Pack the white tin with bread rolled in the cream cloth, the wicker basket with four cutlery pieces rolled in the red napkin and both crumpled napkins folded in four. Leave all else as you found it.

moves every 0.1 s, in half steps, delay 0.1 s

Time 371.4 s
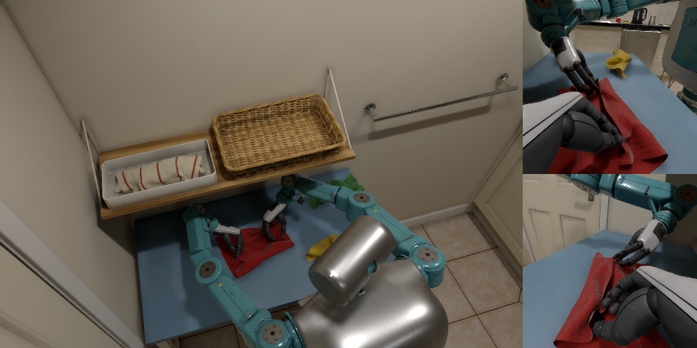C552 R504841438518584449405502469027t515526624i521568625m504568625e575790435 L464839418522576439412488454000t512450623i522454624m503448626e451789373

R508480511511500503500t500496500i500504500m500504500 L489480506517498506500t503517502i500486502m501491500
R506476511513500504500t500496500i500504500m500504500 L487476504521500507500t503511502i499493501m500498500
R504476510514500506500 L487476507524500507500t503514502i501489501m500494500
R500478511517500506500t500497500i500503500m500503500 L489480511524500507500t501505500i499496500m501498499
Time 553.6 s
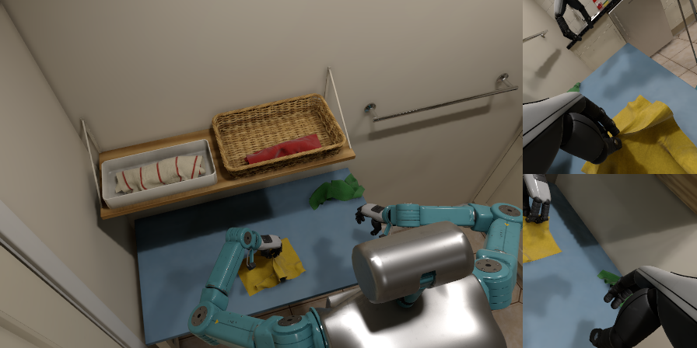C552 R580803423500600500443500582044t515517624i521576625m504577625e668758398 L497829410500600500411500455000t516458622i522443624m503444624e454776334

L500466500
L500456500
L501458498
L502456499
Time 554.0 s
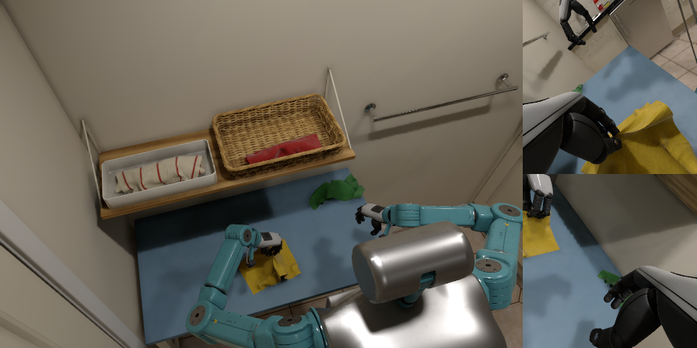C552 R580803423500600500443499582044t515517624i521576625m504577625e668758398 L497822410500600500411500455000t516458622i522443624m503444624e452774335

L501456498
L501456498
L500456500
L500458500
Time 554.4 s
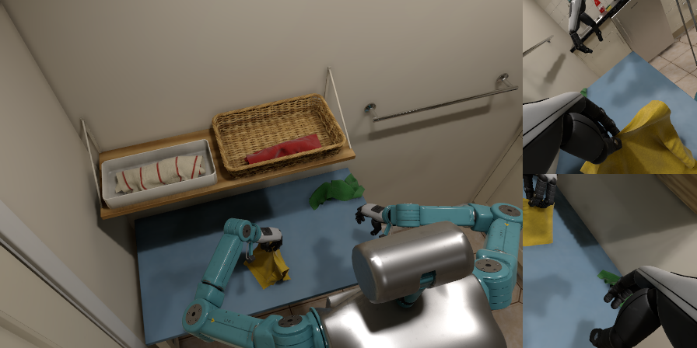C552 R580803423500600500443499582044t515517624i521576625m504577625e668758398 L497813410500600500411500455000t516458622i522443624m503444624e450771335

L501458498
L501462498
L502466499
L502468499500496500500
